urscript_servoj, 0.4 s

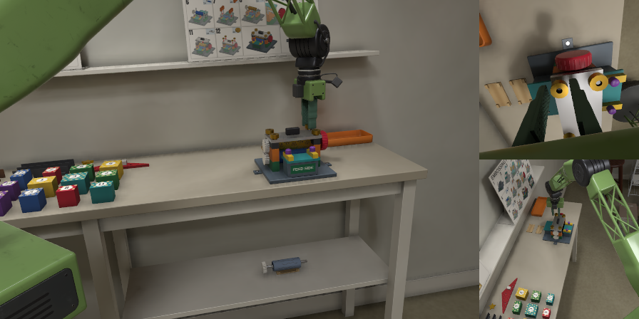R joints 5 52 84 0 44 37, 980 -77 114, 0 0 -100, -67 -74 0, 31. Torso joints 681. Base. Camera -22 -498 382, 79 53 -32, 54 -84 -5
servoj([0.0835, 0.8994, 1.4722, -0.0024, 0.7693, 0.6523])
rq_move(179)
set_torso([0.681])
set_base([0.000, 0.000, 0.0000])

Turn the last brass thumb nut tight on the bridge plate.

servoj([0.0838, 0.8995, 1.4728, -0.0012, 0.7678, -0.0025])
set_base([0.000, 0.000, -0.0003])
